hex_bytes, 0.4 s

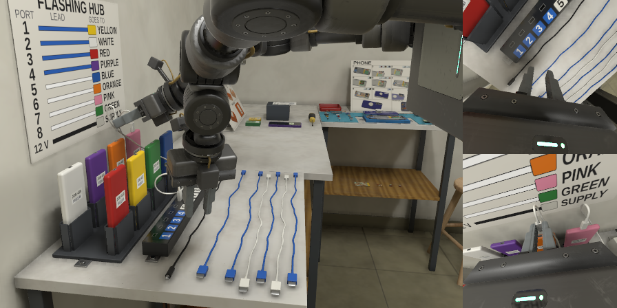R -255 189 931, -89 43 14, 16 0 99, 11. L -62 302 695, -11 95 29, 93 -1 37, 25. Base. Camera 394, 0 28 96, 100 0 0

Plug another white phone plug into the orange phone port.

7867A883E800800800FF4800800800800800800C69800800800
